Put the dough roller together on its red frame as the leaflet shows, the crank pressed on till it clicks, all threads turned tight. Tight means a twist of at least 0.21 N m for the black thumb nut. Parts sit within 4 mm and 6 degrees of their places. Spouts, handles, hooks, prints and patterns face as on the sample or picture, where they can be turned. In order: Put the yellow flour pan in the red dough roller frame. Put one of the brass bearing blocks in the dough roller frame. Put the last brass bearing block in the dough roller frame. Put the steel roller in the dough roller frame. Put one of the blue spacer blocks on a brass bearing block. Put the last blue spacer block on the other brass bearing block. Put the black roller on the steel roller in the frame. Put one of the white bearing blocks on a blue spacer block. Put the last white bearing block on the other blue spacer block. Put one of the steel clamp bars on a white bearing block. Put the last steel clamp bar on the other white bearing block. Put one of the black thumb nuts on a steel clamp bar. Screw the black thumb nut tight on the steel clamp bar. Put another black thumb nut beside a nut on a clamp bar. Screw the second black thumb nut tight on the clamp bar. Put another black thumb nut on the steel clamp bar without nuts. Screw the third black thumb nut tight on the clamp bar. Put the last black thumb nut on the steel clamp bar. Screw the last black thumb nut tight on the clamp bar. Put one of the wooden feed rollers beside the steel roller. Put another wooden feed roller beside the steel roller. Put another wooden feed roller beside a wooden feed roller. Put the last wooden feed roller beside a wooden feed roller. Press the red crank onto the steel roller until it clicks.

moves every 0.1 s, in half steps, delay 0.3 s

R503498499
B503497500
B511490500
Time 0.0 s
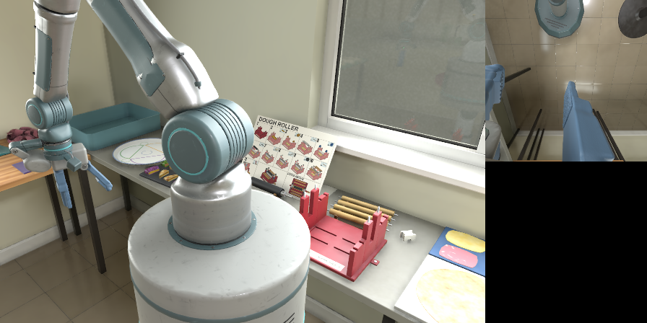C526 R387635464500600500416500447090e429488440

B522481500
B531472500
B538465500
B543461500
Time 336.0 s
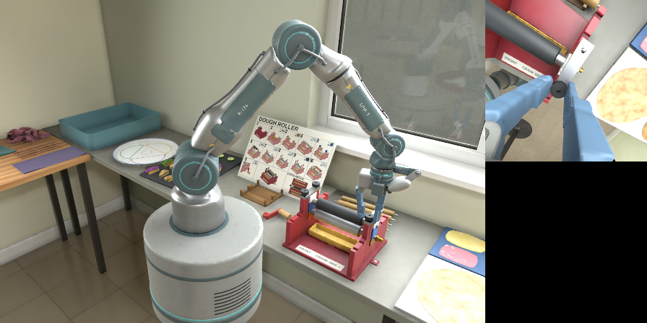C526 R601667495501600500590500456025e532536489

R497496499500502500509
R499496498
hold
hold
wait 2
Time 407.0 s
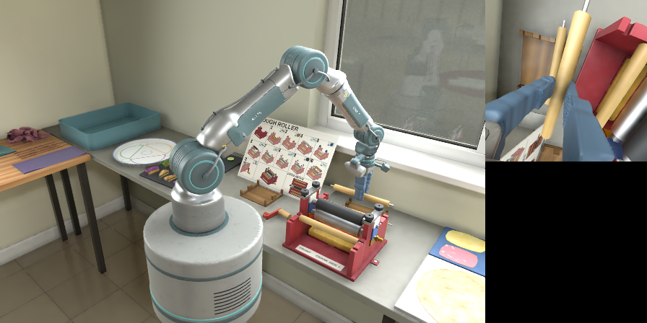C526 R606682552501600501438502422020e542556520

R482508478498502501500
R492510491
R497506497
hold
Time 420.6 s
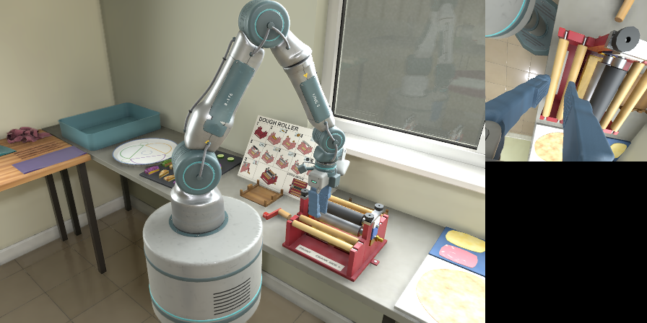C526 R563667511501600500567499574028e511524496

R467484597501504501507
R465496597501504501500
R467506598501504501500
R468522593501504501500
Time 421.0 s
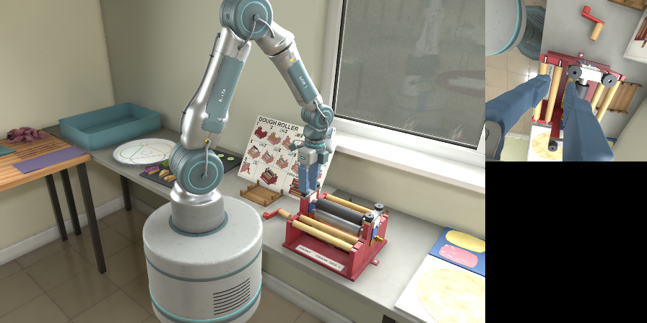C526 R557658530501600500569499572028e501521501

R471540588503504500500
R473558575503504500500
R478572563503504500500
R484588546501504501500
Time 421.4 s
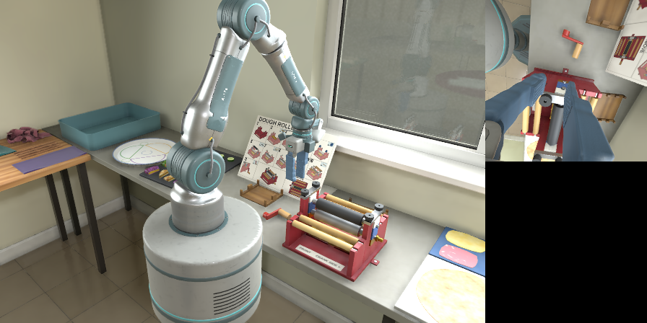C526 R549660551500600499571500570035e501523511

R491596533501504501500
R494598519503504500500
R496594510
R497580503501502499500
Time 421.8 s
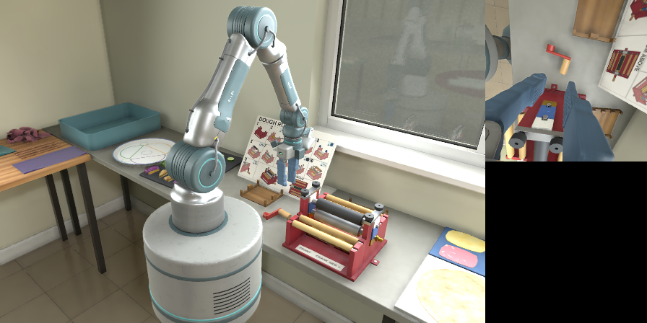C526 R544675565500600499573501568035e507532526

R499562499
R497538497
R500518497
R500506497
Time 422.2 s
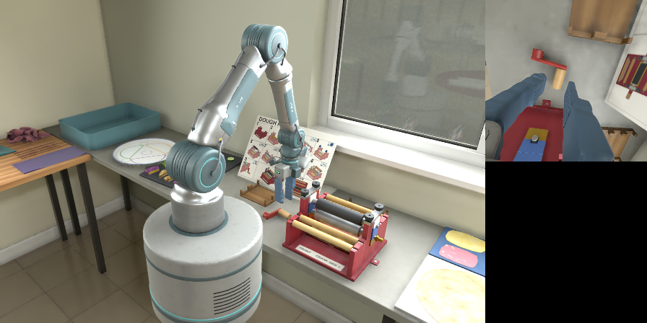C526 R544693569500600499575500566035e516544538

hold
hold
R499498499
hold
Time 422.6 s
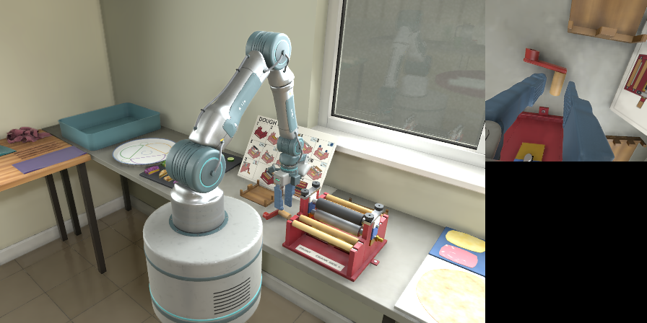C526 R543701569500600499575500566035e519548541

hold
hold
hold
R501498496
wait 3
R500502497
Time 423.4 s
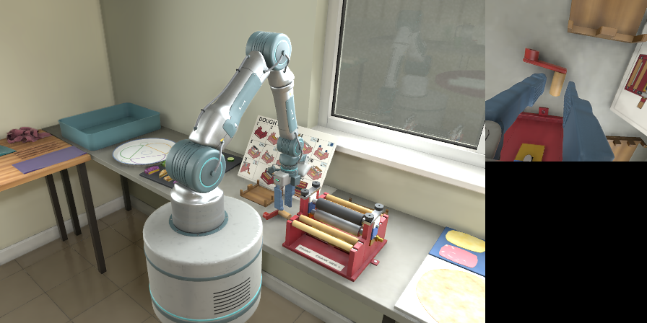C526 R544701568501600500575500566035e519549541

R498510496
R498520496
R498526496
R498528496501500501500
R498526496
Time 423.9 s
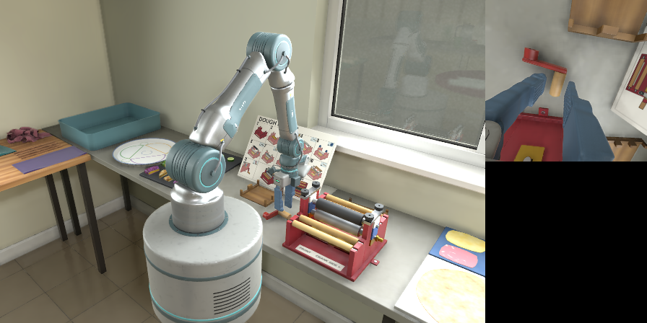C526 R544703568501600500575500566035e520550541

R500520497
R500510497500500500475
R498504496
hold
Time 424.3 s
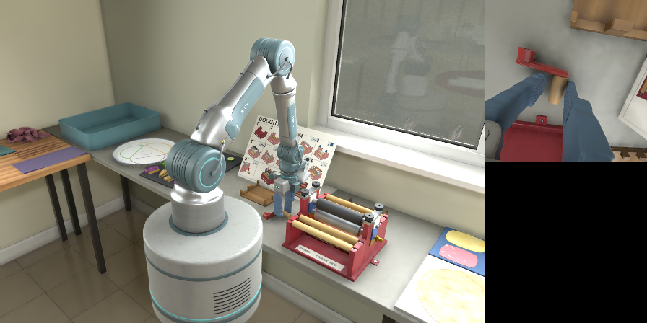C526 R543709568500600500575500566035e523554544

R498498496
hold
hold
R499496499
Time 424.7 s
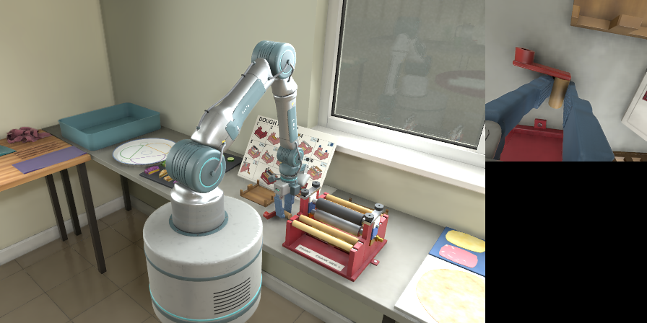C526 R543711568500600500575500566023e523556545

hold
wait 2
R500490497
R500478497
R500458497
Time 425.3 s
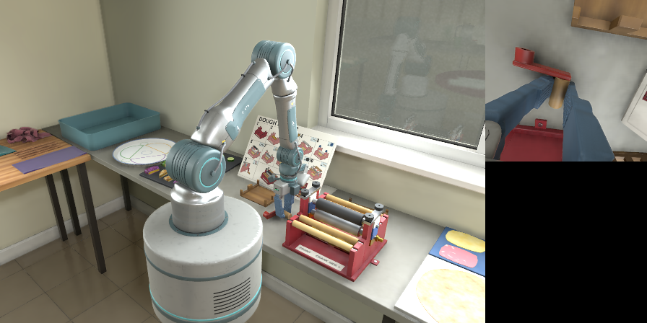C526 R543711568500600500575500566022e523556545

R500438497
R500416497
R500402497
R500396497
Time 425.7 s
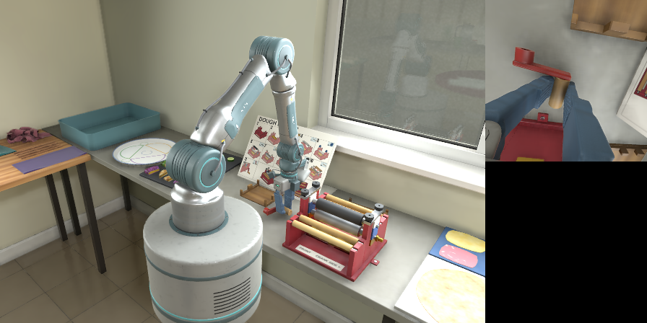C526 R543705568500600500575500566022e521552543

R500394497
R507396493
R516402485
R532418473500500500500
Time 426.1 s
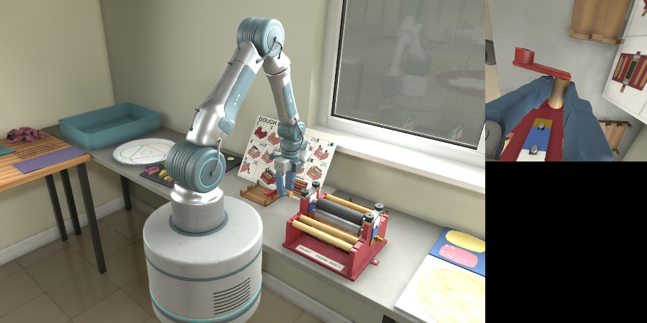C526 R543684567500600500575500566022e512538533

R547434462500498500500
R564454449
R575472441499498499500
R582484437499496499500
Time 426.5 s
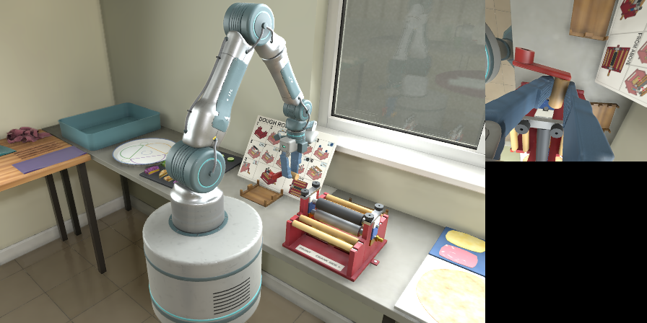C526 R548664564500600500575500566022e504528520

R583490435499496499500
R584492433500496497500
R585494434500496497500
R582494435
